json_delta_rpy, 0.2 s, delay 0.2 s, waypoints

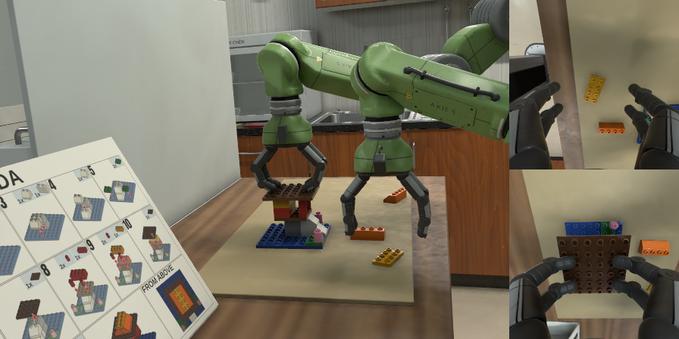R 535 23 105, 0 0 -100, -100 -9 0, 47, tips 19 -31 133, 18 31 132, -18 32 131, -18 -32 131. L 344 123 73, -1 0 -100, 100 3 -1, 99, tips 19 58 147, 18 -58 147, -18 -57 147, -18 58 147. Base. Camera 234 1015 366, 35 -92 -20, -94 -34 -8

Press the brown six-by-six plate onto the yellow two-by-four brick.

{"right": {"position": {"x": -0.5, "y": -0.1, "z": 5.6}, "rotation": {"roll": -0.2, "pitch": 0.0, "yaw": 0.1}, "grip": 0.43, "thumb": {"thumb_x": 0.0, "thumb_y": -3.5, "thumb_z": 4.7}, "index": {"index_x": 0.0, "index_y": 3.6, "index_z": 4.7}, "middle": {"middle_x": 0.0, "middle_y": 4.1, "middle_z": 4.3}, "ring": {"ring_x": 0.0, "ring_y": -4.0, "ring_z": 4.5}}, "left": {"position": {"x": -0.2, "y": 0.3, "z": -0.1}, "rotation": {"roll": 0.1, "pitch": 0.0, "yaw": 0.0}, "thumb": {"thumb_x": 0.1, "thumb_y": 0.5, "thumb_z": -0.1}, "index": {"index_x": 0.0, "index_y": -0.3, "index_z": 0.0}, "middle": {"middle_x": 0.0, "middle_y": -0.3, "middle_z": 0.0}, "ring": {"ring_x": 0.0, "ring_y": 0.4, "ring_z": -0.1}}, "base": {"forward": 0.1, "left": -0.1, "turn_left": 0.0}}
